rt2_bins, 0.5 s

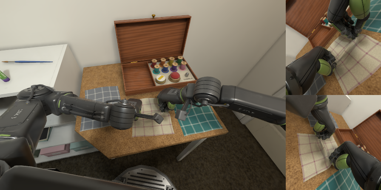R 394 -38 50, 1 0 -100, 53 85 0, 0, tips 16 43 122, 22 51 125, 3 47 125, -13 47 121, -27 49 109. L 360 79 13, 1 0 -100, -100 -1 -1, 0, tips 17 -45 119, 21 -58 123, 4 -55 124, -13 -57 121, -28 -58 109. Base. Head 9 52. Camera 96 11 514, 61 9 -78, 15 -99 0

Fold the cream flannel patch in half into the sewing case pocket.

0 128 128 130 128 128 128 255 128 128 128 128 128 128 128 128 128 128 128 128 128 128 128 128 128 135 128 128 128 255 129 125 127 127 132 127 129 132 128 128 131 128 128 131 128 128 128 128 128 128
